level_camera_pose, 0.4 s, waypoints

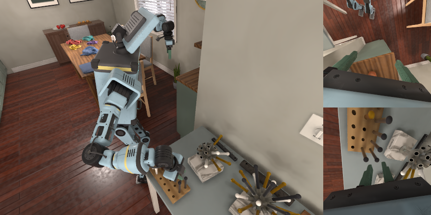R 51 760 406, 38 92 12, 42 -29 86, 27. L 28 525 1298, 0 100 0, -8 0 100, 110. Base. Camera 1742, -4 64 77, 100 6 0
R513690351538592512542471586027 L507631575500600500492500600110 B500500500

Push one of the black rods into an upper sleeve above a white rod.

R508693349535593490542494590027
